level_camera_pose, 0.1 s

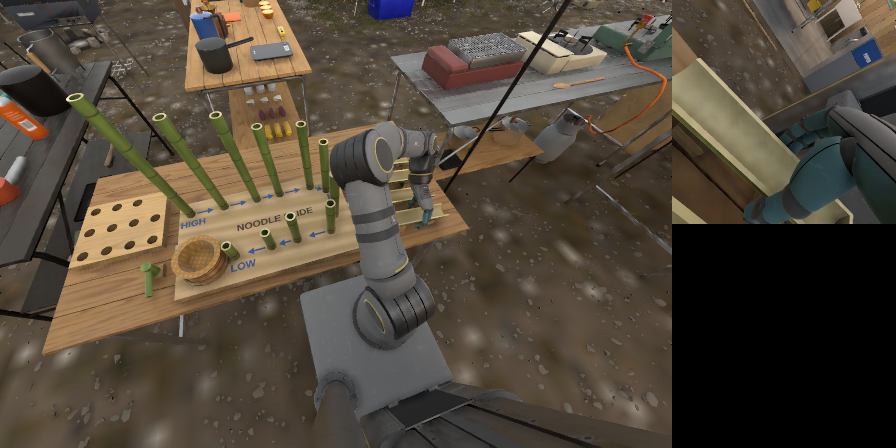R 249 592 389, -13 99 -4, 29 0 -96, 62, tips 12 2 105, 18 76 105, 3 77 106. Base. Head -17 59. Camera 653, 0 86 52, 100 0 0
R562648347487599496529500404062t500500500i500500500m500500500 B500500500 E500500

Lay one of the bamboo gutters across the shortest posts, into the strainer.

R562648347487599496529500404055t500503500i500495500m500495500 E501500
